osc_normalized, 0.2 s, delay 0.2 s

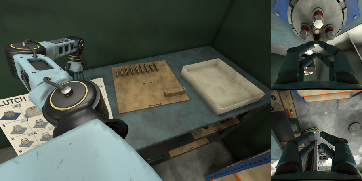R 434 -259 273, 0 0 -100, -30 -96 0, 15, tips 19 -16 131, 19 15 131, -19 16 131, -19 -16 131. L 58 680 122, -41 -26 -88, 55 -84 0, 9, tips 18 12 131, 19 -13 131, -19 -6 130, -19 6 130. Base. Head 58 49. Camera 93 68 640, 34 56 -75, 85 -52 0

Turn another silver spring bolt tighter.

[0.000, 0.000, 0.000, 0.000, 0.000, 0.000, 0.74, 0.000, 0.000, 0.000, 0.000, 0.000, 0.000, 0.000, 0.000, 0.000, 0.000, 0.000, 0.000, -0.001, -0.003, 0.000, 0.000, 0.000, 0.000, 1.00, 0.000, 0.000, 0.000, 0.000, 0.006, -0.004, 0.000, 0.009, -0.002, 0.000, -0.009, -0.002, 0.000, 0.000, 0.000, 0.000, 0.000]
